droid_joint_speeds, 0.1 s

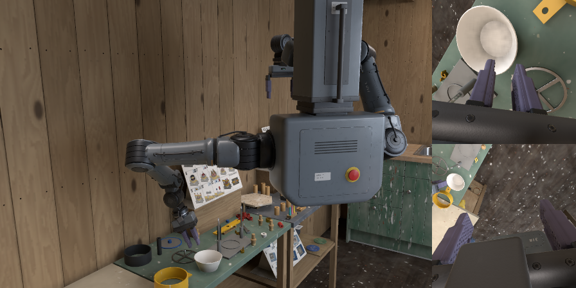R joints 157 0 -141 69 80 104 -63, 392 5 693, 0 0 -100, 0 -100 0, 94. L joints 92 80 -124 108 -56 12 101, 324 396 104, -10 -35 -93, 23 90 -36, 26. Torso joints 755. Base. Camera -1065 506 774, 97 -15 -18, -16 -99 -2

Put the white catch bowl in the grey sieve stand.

[0.00, 0.00, 0.00, 0.00, 0.00, 0.00, 0.00, 0.00, -0.18, -0.05, -0.03, -0.17, 0.18, 0.02, -0.27, 0.73, -0.001, 0.000, 0.000, 0.00]
